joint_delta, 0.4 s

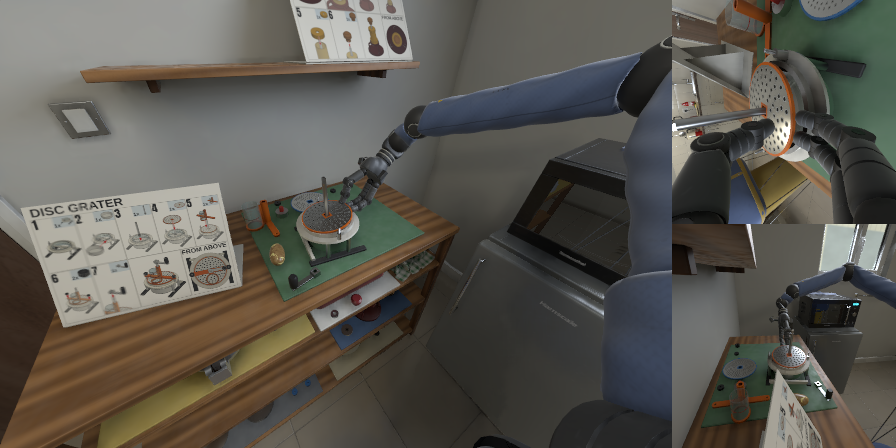R joints 122 45 -134 95 -29 60 -128, 775 -189 140, -25 71 -66, 23 -62 -75, 25, tips 0 -24 177, 15 24 178, -15 24 178. Torso joints 556. Base. Camera 141 -22 546, 78 -15 -61, -20 -98 0

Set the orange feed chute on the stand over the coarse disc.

R493505520482438506450499t500500500i500500500m500500500 T498 B500500500
